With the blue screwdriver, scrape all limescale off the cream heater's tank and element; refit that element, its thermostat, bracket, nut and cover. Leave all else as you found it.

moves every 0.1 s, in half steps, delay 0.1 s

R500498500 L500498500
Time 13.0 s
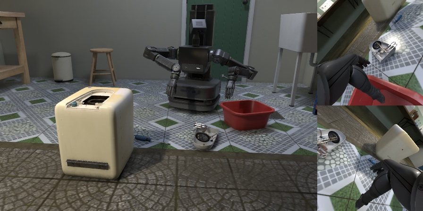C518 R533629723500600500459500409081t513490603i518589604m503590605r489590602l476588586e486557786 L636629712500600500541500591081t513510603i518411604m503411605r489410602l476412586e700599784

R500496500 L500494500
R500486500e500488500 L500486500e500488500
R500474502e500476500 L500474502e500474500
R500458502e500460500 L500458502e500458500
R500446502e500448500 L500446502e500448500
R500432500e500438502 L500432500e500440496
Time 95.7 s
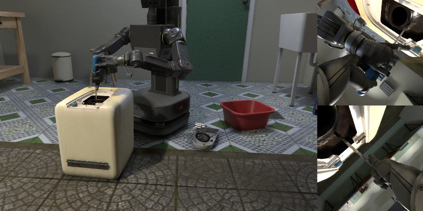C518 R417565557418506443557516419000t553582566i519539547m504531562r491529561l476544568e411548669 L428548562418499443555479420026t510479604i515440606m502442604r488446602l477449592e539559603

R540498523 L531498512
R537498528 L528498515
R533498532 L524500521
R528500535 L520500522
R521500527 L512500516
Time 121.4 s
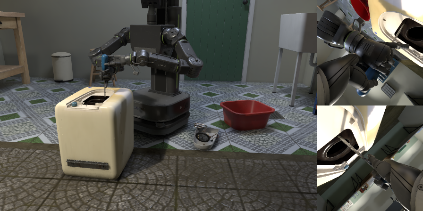C518 R423567578418506443557517420000t554581566i519539547m504530561r491529561l476543568e400553680 L434549582418499443556479420025t513479604i515440606m502443604r488448602l477448592e553556604

R470498513 L461502504
R462498514 L457502505
R460498512 L453502503
R459498509 L453502503
R457498507e476490519 L452502498
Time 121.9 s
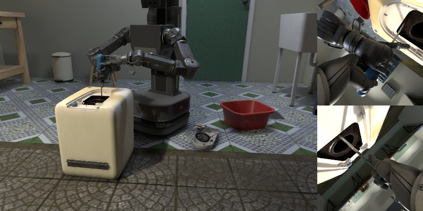C518 R416567579418507443557517420000t554582565i519539547m504530561r491529561l476543568e397553683 L428549583418499443555479420025t512479604i515440606m502443604r488447602l477448592e548558603

R457498505 L452502496t500460479r501504499l500499500
R457498503 L450502494
R458498499 L453502493
R460498499 L455502491
R472498499 L465502492
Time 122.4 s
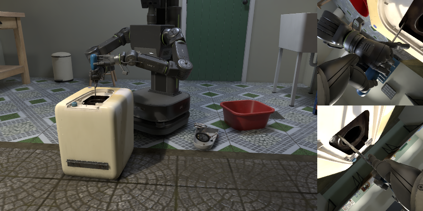C518 R408567579418507443557517420000t554582565i519539547m504530561r491529561l476543568e393551686 L419549583417499444555479420025t512479604i515440606m502443604r488447603l477447592e539559603

R484498502
hold
hold
hold
hold
hold
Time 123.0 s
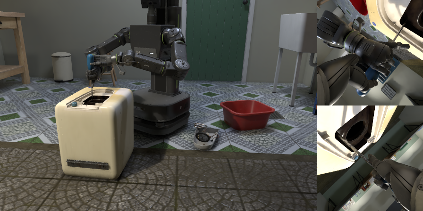C518 R404567579418506443557517420000t554582565i519539547m504530561r491529561l476543568e392550687 L416549583418499443555479420025t512479604i515440606m502443604r488447603l477447592e535560602

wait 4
R517466496 L510470487
R532438486 L525440477
R560424471 L553428464
R585432461 L578434453
R604444456e561476428 L597448447
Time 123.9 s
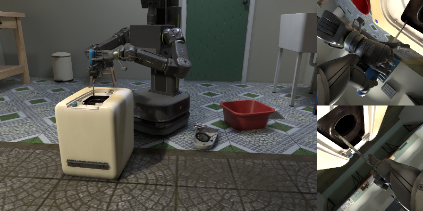C518 R409559576418506443557517420000t554582565i519539547m504530561r491529561l476543568e393547684 L420542580418499443556479420025t512479604i515440606m502442604r488447603l477447592e537557601

R608452454 L601456445
R584466467 L575468458
L545480475
hold
R512494501
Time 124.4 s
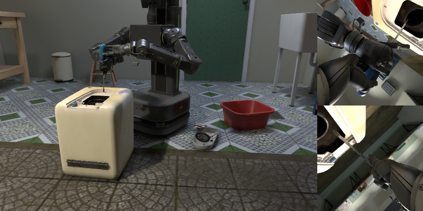C518 R424553568418506443557517419000t554582565i519539547m504530561r491529561l476543568e404544673 L435535572417499444555479420025t512479604i515440606m502442604r488447603l477447592e550551600

hold
hold
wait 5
L496500496t501466485i502526491m501509497r501504499l500501500
Lt499486496i501510498m500504499r500501500l500501500
Lt500501500i499500500m500499500r500499500l500499500
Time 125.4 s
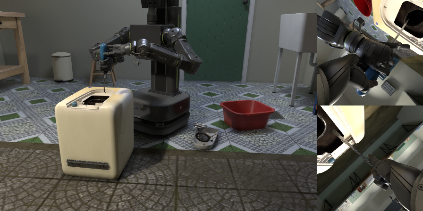C518 R424553568418506443557517420000t554582565i519539547m504530561r491529561l476543568e404544672 L436535572418499443555479420026t512479604i516440606m502442604r488447603l477447592e551551601

Lt499501500i499499500l500498500
L498500498t499501500i499498500m500498500r500498500l500497500
Rm500501494r500500496 Lt499502500i500498500m500498500r500498500l500497500
Rr500500496l500499498 Lt500505500i500495500m500495500r500494499l500493500
Rm500501494r500500496 Lt500510500i501491499m501490501r501489500l500486500
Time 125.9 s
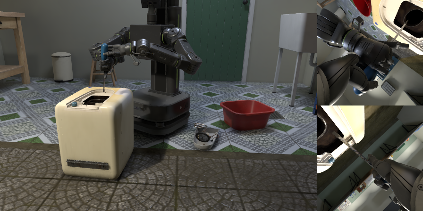C518 R425552568418505443557517420000t554581566i519539547m504529560r491528559l476542567e404544672 L436535572418499443556478420030t512481604i515436606m502440604r487445603l477445592e550551600

Rr500500496l500499498 Lt500513500i502485498m501486500r501484500l499483500
Rm500501494r500500496 Li502486498m501490500r502487500l501488500
Rr500500496 Li503489498m501496500r501491499l501494500
R502496502r500500496l500499498 Lt501502500i503494499
Rm500501494r500500496 L500496502i503498500r500499500l500498500
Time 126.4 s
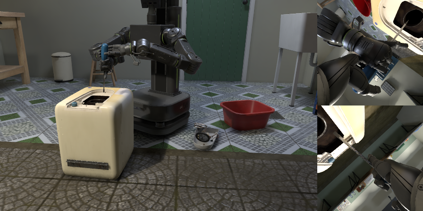C518 R425553568418504442557516420000t553581566i519539546m504528558r491527557l476541565e404544672 L436535571418499443556478420058t512494604i516421604m503426605r489428602l477427592e550551600

Rr500500496 L500466500
Rr500500496l500499498 L502432496i502501501
Rr500500496 L505400493i501502501
Rm500501494r500500496 L507388491i499506501
Rr500500496l500499498 L507412493i498507500
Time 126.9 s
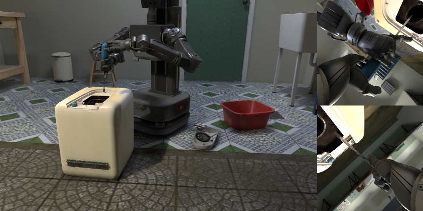C518 R425552568418504442557516420000t553582566i519539546m504527557r491526556l476540564e404544672 L436528571418499443556478420059t513495604i520420605m503427605r489427602l477425592e549548599

Rr500500495 L504444498
Rm500501494 Li499503500
Rl500499498
L500496502
Rr500501495
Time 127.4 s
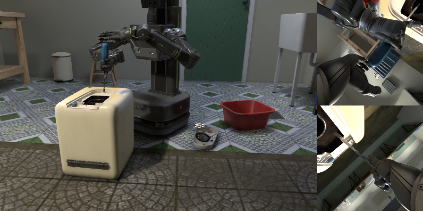C518 R425552568418505443557517420000t553582566i519538546m504527556r491525555l476539564e404544672 L437517570418499443556478420056t513495604i518427605m503427605r489427602l477425592e547543597

Rm500502494l500499498
hold
hold
Rl500499498 L500498504
Rr499501495
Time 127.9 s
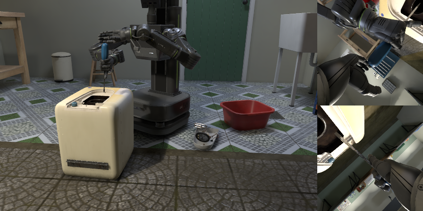C518 R425552568418505443557517420000t553582566i519538546m504526555r491524554l476539564e404544672 L437517570418499443556478420055t513495604i518427605m503427605r489427602l477425592e547543597

hold
Rm500502494
Rl500499498
hold
hold
Rm500502494
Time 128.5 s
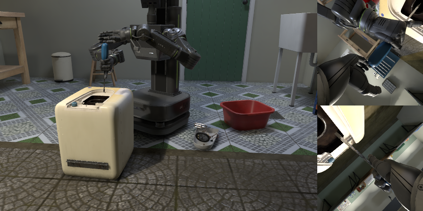C518 R425552568418505443557517420000t553582566i519538546m504526555r491524553l476538563e404544672 L437517570418499443556478420055t513495604i518427605m503427605r489427602l477425592e547543597

hold
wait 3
R489470511501502494500 L510504535489504491500t500494500i500505500m500504500r500504500l500504500
R477448522499504488500 L520510569476508479500t500492500i500504500m500502500r500505500l500505500
R453452543499506476500 L527518594467510472500t501478498i500511500m500506500
R431472560498510466500 L527526602463512468500t500498500i501501500m500501500e536468500
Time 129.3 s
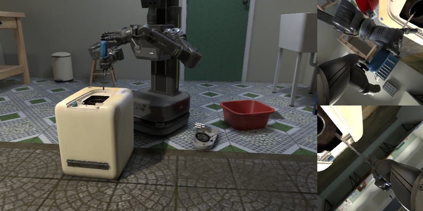C518 R424549570418507443557515419000t553581566i519538546m505526554r491524553l476537563e403543673 L438517575417499445553470421048t513489604i516429605m503429605r489430602l477430592e549542597

R415496575499514456500r500501495l500499498 L521536595461512467500t500487498i501509499m500504499r500504500l500503500
R412508584499516454500e433518579 L512542586460514465500t499509501i500498500m500501500r501500500l500499500
R411514588500518452500e436518585 L504552573462514465500m500500501l500499500
R413518593500518452500m500502494l500499497e442518588 L493562560462514465500m500499501r500498500
R415520595498520451500e447520593 L481574544462512465500
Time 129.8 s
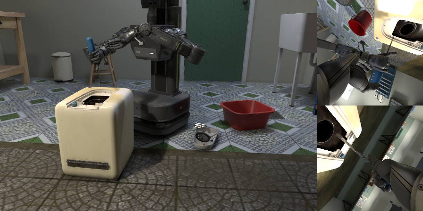C518 R408549585418530451551499414000t553582566i519538546m505526554r491524553l476537563e391545685 L441525592413505451537440429042t513487604i517433605m503432605r490432602l477430592e554537597

R419522595497522453500 L470586529461512467500
R422526598497522453500 L458598511461512467500
R428528598497524453500 L448608498461512467500
R432532599499524454500 L439618485462512465500
R438534600499526456500 L432622476463512468500
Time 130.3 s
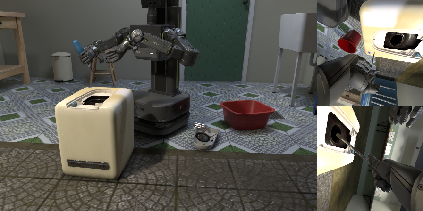C518 R393554603426554461536484408000t553582566i519538546m505526554r491524553l476536563e382549703 L434544596411512456516418445045t512489604i517432605m503432606r489431602l477430592e546540595

R446540600499526456500 L429626468463512468500
R452544599497526457500e484508601 L431620466467512470500
R460550600497528457500e488506601 L449588474476508479500
R466554599497528457500e495504598 L472552485485504486500
R477560598497530457500e499504595
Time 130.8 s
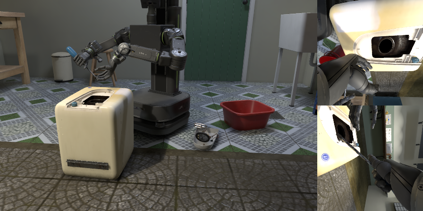C518 R383563622439574471514474404000t553582566i519538546m505526554r491524552l476536563e378551723 L421566590411520459496407463045t512489604i517432605m503432606r489431602l477430592e531545595

R483566595497530459500
R493574592497532459500
R502578589498532462500
R514584586496532461500
R523590583496534461500
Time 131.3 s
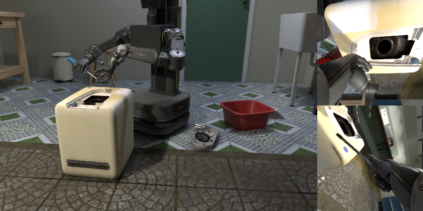C518 R381577640456588480487471405000t553582566i519538546m505526554r491524552l476536563e378552741 L421567590411521459494406465045t512489604i517432605m503432606r489431602l477430592e529546596

R533598578496534461500
R542602575498534464500
R552606570498534466500
R561608567498534466500
R569610562496534465500e540542533
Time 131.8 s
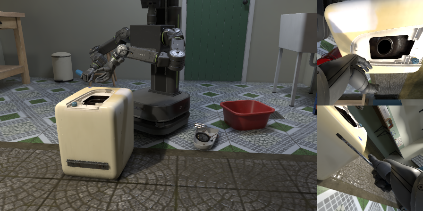C518 R389597655475596485460476412000t553582566i519538546m505526554r491524552l476536563e383556753 L421567590411521459494406465045t512489604i517432605m503432606r489431602l477430592e529546596

R570606556495534469500e541544527
R556576541497524477500e532534516
R533544524499514488500
hold
hold
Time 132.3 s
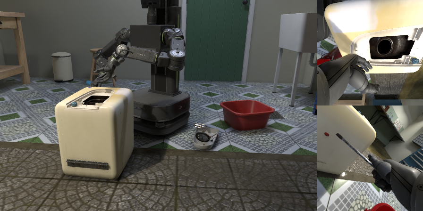C518 R400614664489598485441482421000t553582566i519538546m505526554r491524552l476536563e390563759 L421567590411521459494406465045t512489604i517432605m503432606r489431602l477430592e529546596

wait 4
R500498498
L502498500
hold
hold
hold
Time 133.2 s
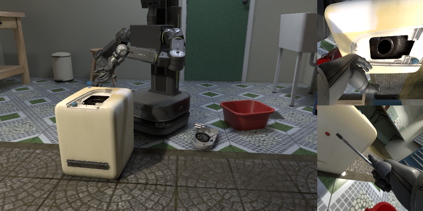C518 R400614664490598486441482421000t553582566i519538546m505526554r491524552l476536563e390563758 L421567590411521459494406465045t512489604i517432605m503432606r489431602l477430592e529546596

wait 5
B496499502
B485497507
B469495515
B457492521
B454491523
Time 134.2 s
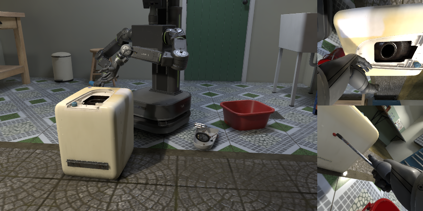C518 R405614668490598486444483419000t553582566i519538546m505526554r491524552l476536563e392563762 L428567595412521456495406465045t512489604i517432605m503432606r489431602l477430592e534545602

B461492519
B476496512
R500500498
hold
hold
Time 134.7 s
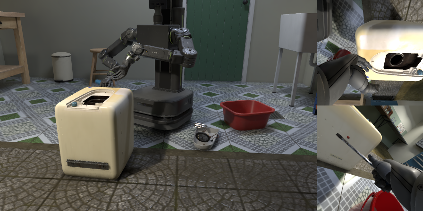C518 R414614677491598485448482417000t553582566i519538546m505526554r491524552l476536563e397563771 L440567605415521452497406465045t512489604i517432605m503432606r489431602l477430592e548546619

hold
hold
hold
hold
L510498499509488505500
L518498498519478508500
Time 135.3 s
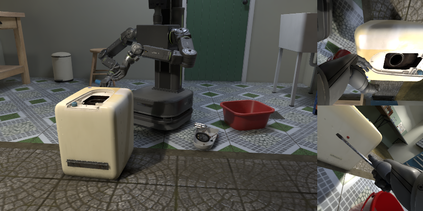C518 R414614676491598485448482417000t553582566i519538546m505526554r491524552l476536563e397563770 L440567604415521452497406465045t512489604i517432605m503432606r489431602l477430592e547546618

L527496497529468511500
L529496495533466514500
L529496495535464514500
L529496495533462514500
L531498495533462514500
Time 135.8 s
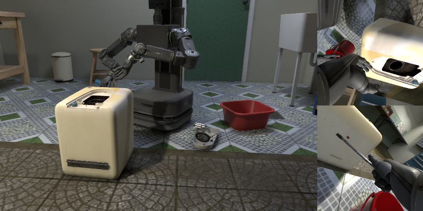C518 R414614676491598485448482417000t553582566i519538546m505526554r491524552l476536563e397563770 L445567603424525440513415448045t512489604i517432605m503432606r489431602l477430592e551548619

L531498495533462514500
L533500496535462514500
L533500494535462514500
L533502496533462514500
L533502496533462514500
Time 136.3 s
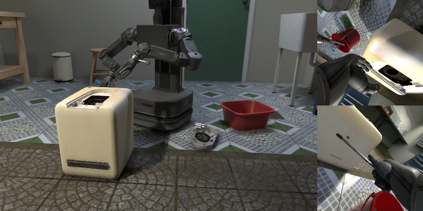C518 R414614676491598485448482417000t553582566i519538546m505526554r491524552l476536563e397563770 L451567602438534429535431437045t512489604i517432605m503432606r489431602l477430592e556550621

L535504496533462512500
L535504496533462512500
L535506496533462512500
L535508496533462512500
L537510496533462512500
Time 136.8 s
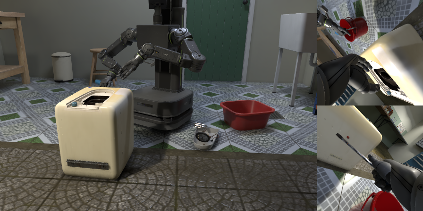C518 R414614676491598485448482417000t553582566i519538546m505526554r491524552l476536563e397563770 L458569601454546424556449435045t512489604i517432605m503432606r489431602l477430592e560553623

L536510498531462512500
L536510498531460512500
L536512498531460512500
L536514498531460512500
L536516498531460512500
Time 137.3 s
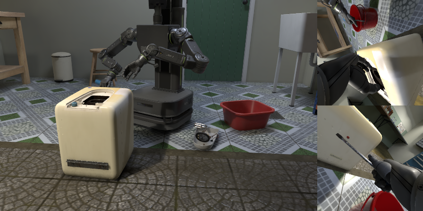C518 R414614676491598485448482417000t553582566i519538546m505526554r491524552l476536563e397563770 L466571600469559425576467443045t512489604i517432605m503432606r489431602l477430592e565555626

L536516500531460512500
L536518500531460512500
L538520500531458512500
L538522502531458512500
L538522502529458511500
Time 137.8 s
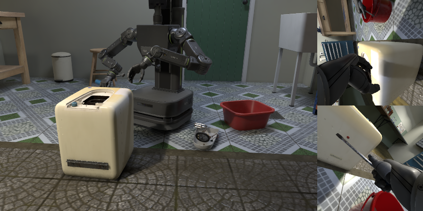C518 R414614676491598485448482417000t553582566i519538546m505526554r491524552l476536563e397563770 L473575600484572433591484461045t512489604i517432605m503432606r489431602l477430592e570557629

L538524502529458509500
L540526503529458509500
L540528505529458509500
L540530505527458509500
L540530505527458509500
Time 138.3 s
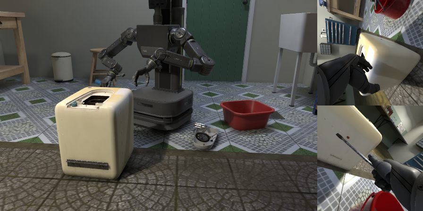C518 R414614676491598485448482417000t553582566i519538546m505526554r491524552l476536563e397563770 L481581601495584445599496486045t512489604i517432605m503432606r489431602l477430592e576559633

L541532507527456509500
L541532507525456509500
L543536509525456509500
L541534509523458509500
L529526507517468506500
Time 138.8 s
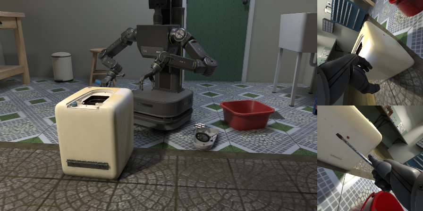C518 R414614676491598485448482417000t553582566i519538546m505526554r491524552l476536563e397563770 L489588603503592461599503515045t512489604i517432605m503432606r489431602l477430592e581562638

L518514504
hold
hold
hold
hold
L513512506506486503500
